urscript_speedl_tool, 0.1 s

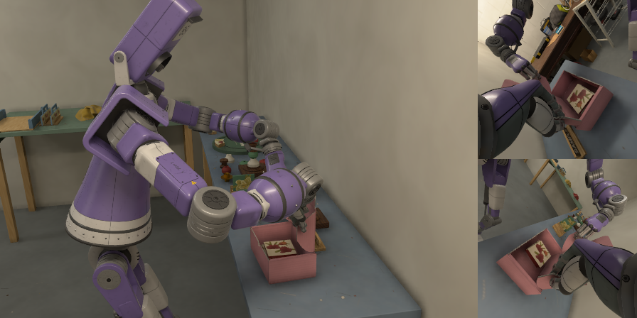R 159 644 1212, 30 95 11, -35 0 94, 1, tips 16 36 123, 23 49 124, 6 54 124, -10 42 56. L 123 644 1442, 32 95 -1, 5 -1 100, 3, tips 15 -35 123, 22 -49 123, 6 -56 124, -10 -41 58. Base. Camera 1624, -1 34 94, 100 3 0

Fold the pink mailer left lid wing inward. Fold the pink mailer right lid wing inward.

speedl(in_tool([0.006, 0.043, -0.002, 0.05, 0.15, 0.63]), a=5) # right
rq_move(255) # right
set_thumb([-0.010, -0.026, 0.008]) # right
set_index([0.000, 0.000, 0.000]) # right
set_middle([0.000, 0.014, 0.007]) # right
set_ring([0.000, 0.000, 0.000]) # right
speedl(in_tool([-0.005, -0.038, 0.002, -0.09, 0.12, -0.60]), a=5) # left
rq_move(255) # left
set_thumb([0.000, 0.000, 0.000]) # left
set_index([0.000, 0.000, 0.000]) # left
set_middle([-0.008, 0.013, -0.001]) # left
set_ring([0.000, 0.000, 0.000]) # left
set_base([0.000, 0.000, 0.00])
